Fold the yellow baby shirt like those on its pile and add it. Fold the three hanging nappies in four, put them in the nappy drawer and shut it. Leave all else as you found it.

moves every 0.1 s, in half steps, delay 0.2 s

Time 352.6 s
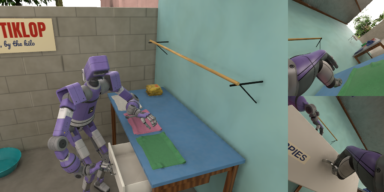C525 R448777539593537495537407499000t516540623i521550622m505557624r488560622e367716530 L519719591556568454447573543035t515478624i521428625m504428625r487427622e480718699

R488496497
R486496495
R486496495
R488496497
R488496497
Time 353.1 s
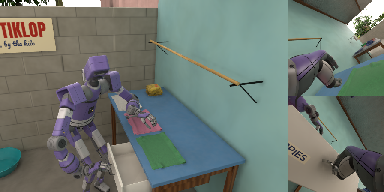C525 R445777538593537495537407499000t516540623i521550622m505557624r488560622e366715530 L519719591556568454447573543035t515478624i521428625m504428625r487427622e480718699

R486496495
R485496497
R485496497
R488496497
R488496497
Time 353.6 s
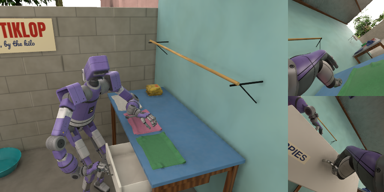C525 R442777537593537495537407499000t516540623i521550622m505557624r488560622e364715530 L519719591556568454447573543035t515478624i521428625m504428625r487427622e480718699

R486496495
R485496497
R486496495
R488496497r500496498
R488496497
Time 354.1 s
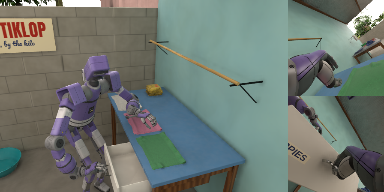C525 R440777536593537495537407499000t516540623i521550622m505557624r488560622e363714530 L519719591556568454447573543035t515478624i521428625m504428625r487427622e480718699

R488496497
R486496495
R485496497
R485496497
R488496497
